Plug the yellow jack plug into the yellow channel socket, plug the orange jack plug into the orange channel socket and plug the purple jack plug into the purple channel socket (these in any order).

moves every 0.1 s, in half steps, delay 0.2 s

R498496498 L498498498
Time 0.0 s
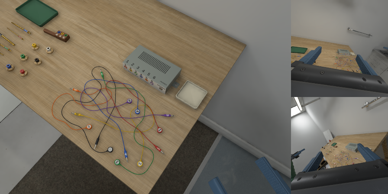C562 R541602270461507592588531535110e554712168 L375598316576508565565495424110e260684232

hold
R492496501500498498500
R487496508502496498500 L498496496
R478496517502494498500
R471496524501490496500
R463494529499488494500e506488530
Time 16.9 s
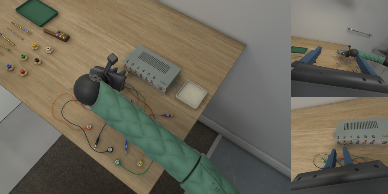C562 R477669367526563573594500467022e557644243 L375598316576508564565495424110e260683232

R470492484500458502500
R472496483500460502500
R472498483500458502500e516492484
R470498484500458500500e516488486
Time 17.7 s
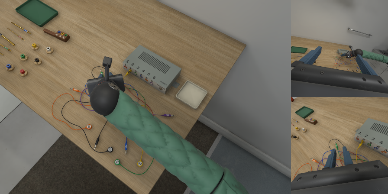C562 R464668361481563575597499525022e567639233 L375598316576508564565495424110e260684232

R472498483500458500500
R470498484500458500500
R470500484500460500500
R472502483500460502500
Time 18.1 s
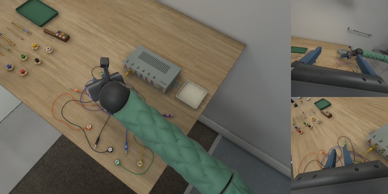C562 R459668359462563568587500549022e569636231 L375598316576508564565495424110e260683232

R472504483500460502500
R472510481500460500500
R470512482500460500500
R472512481500460500500
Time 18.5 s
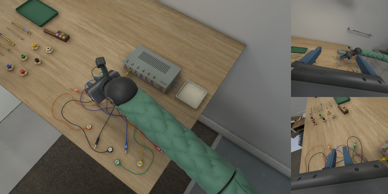C562 R453669355442563552567500575022e569636232 L375598316576508564565495424110e260683232

R474510483500464500500
R480506486500472500500e475520523
R485504492500480500500e480514519
R493500495
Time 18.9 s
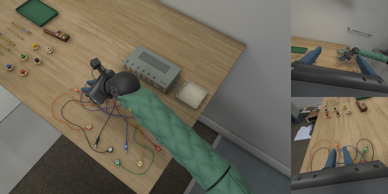C562 R447672352430563534544500590022e565640235 L375598316576508564565495424110e260683232

hold
hold
R500496498
R498498498
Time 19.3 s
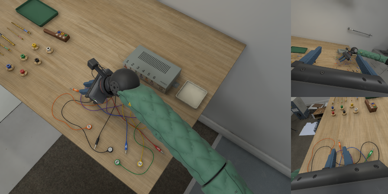C562 R445673351427563528535500593022e564641236 L375598315576508564565495424110e260684232

R488504501
R477512507
R463522513500498500500
R456528516
R461528511
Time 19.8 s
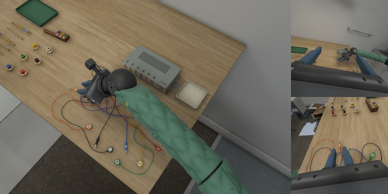C562 R443674352427563528536500593022e562642238 L375598315576508565565495424110e260684232

R475524507
R488516501
R496508499
R498502498
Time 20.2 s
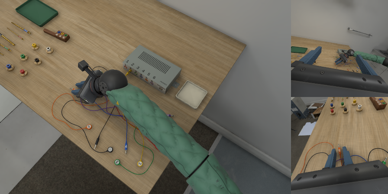C562 R435681355427563527535500594022e557645242 L375598316576508564565495424110e260684233

hold
hold
R500502498500500500479
hold
hold
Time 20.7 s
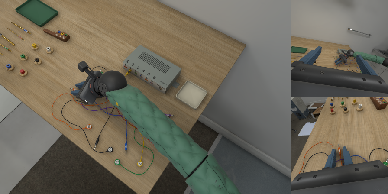C562 R435682355427563527535500594022e556646242 L375598315576508565565495424110e260684232

hold
R498500498
R498494500
R502484500500502500500
R510472499500510500500
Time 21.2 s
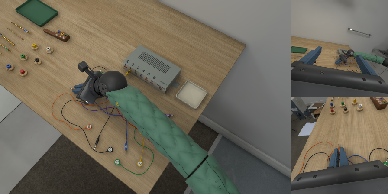C562 R435682355427562527535500594006e556646242 L375598316576508564565495424110e260684232

R520462496500518500500
R530462496502528500500
R540468497502536500500
R544474497500538500500
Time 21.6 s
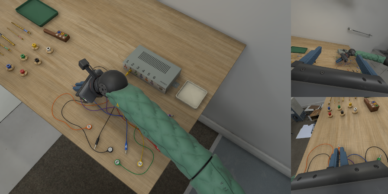C562 R438677355429563533543500590006e559643241 L375598316576508564565495424110e260684232

R544478497500540500500
R542484499500540500500e516480486
R540488499500540500500
R542494497500538500500
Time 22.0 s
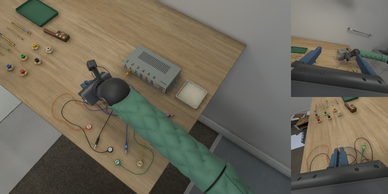C562 R447672355442562552567500575006e566637235 L375598316576508564565495424110e260684232

R542498495500538500500
R544498497500540500500
R542496497500540500500
R542498497500540498500
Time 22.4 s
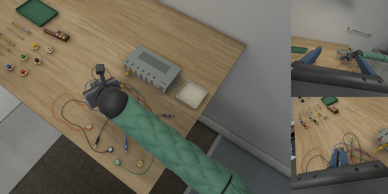C562 R456671354458562566585500553007e570636231 L375598316576508564565495424110e260683232

R542496497500540498500e494516503
R542496497500540500500e493508507
R542498497500540500500
R542498497500540500500
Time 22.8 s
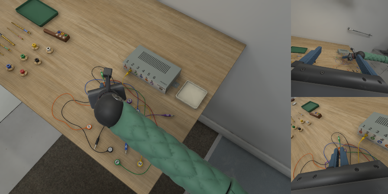C562 R465671354479563575596500527007e571639228 L375598316576508564565495424110e260683232

R542498497500540498500
R542496497500540498500
R544496495500540500500
R544498495500538500500
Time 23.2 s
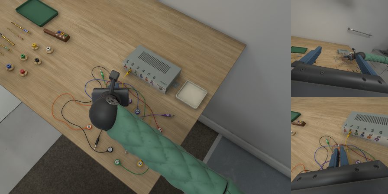C562 R474671354501563578600500498007e570641229 L375598316576508564565495424110e260684232

R544498495500540498500
R542500495500540498500e477508525
R542504497500540500500e477508525
R542506497500538500500e479508523
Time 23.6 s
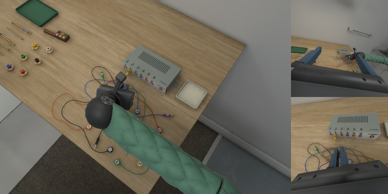C562 R483672353523563574595500470007e568643231 L375598316576508564565495424110e260684232

R540510499500536500500e478514521
R537514508500526498500
R530516514500518498500
R522512513
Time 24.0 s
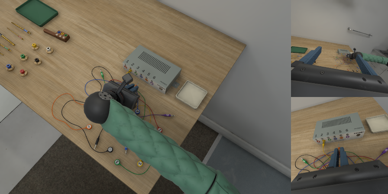C562 R492674353542563566584500446007e565644234 L375598316576508564565495424110e260684232

R513508510
R507502505
hold
hold
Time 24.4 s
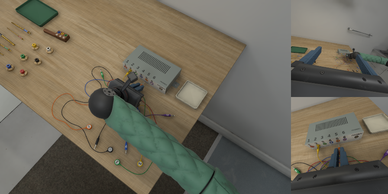C562 R496677356546563563581500442007e564645235 L375598316576508564565495424110e260683232

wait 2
R502498504
R507498509
R507496511
R507496509
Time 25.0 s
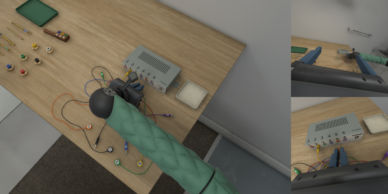C562 R497677357545563563581500442007e563645235 L375598316576508564565495424110e260683232

R507496507
R505496505
R502496504
hold
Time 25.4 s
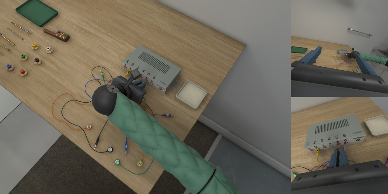C562 R498677359545563563581500442007e563645235 L375598316576508564565495424110e260684232

R500496500
hold
hold
R502496502
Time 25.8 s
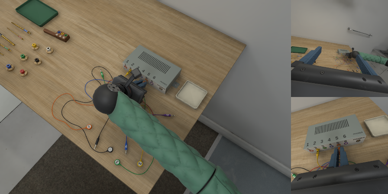C562 R499677360545563563581500442007e563645236 L375598316576508564565495424110e260684232

R505496505
R507496509
R509496511
R510496513
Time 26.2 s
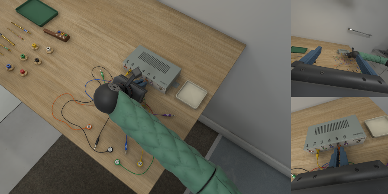C562 R499677360545563563581500442007e563645236 L375598316576508564565495424110e260684232

R510498513
R507498509
hold
hold
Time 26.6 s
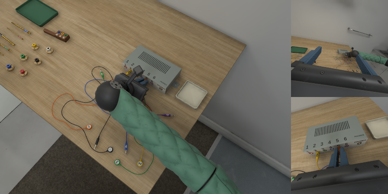C562 R500677362545563563581499442007e563645236 L374598315576508564565495424110e260684232

R502498502
R500498500502502500510
R500498498
R500498498502500500500
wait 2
